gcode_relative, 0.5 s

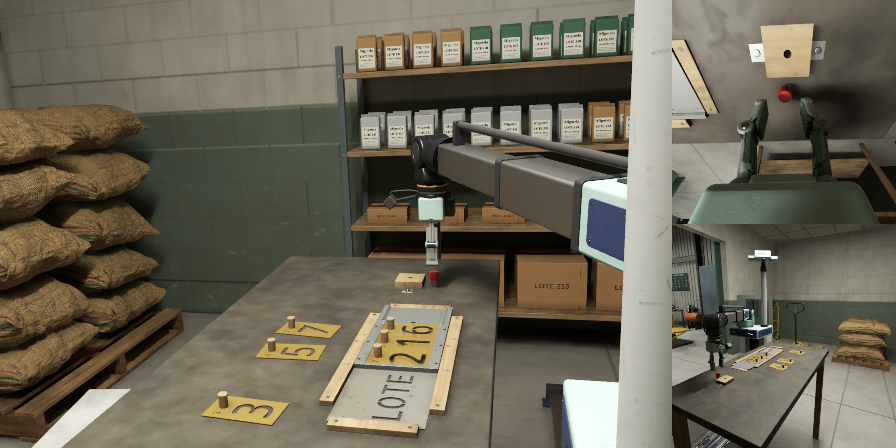R 802 436 71, 0 0 -100, 100 0 0, 41. Camera -523 276 447, 94 27 -22, 26 -96 -6

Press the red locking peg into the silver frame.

G91 G1 X1.6 Y0.8 Z-31.2
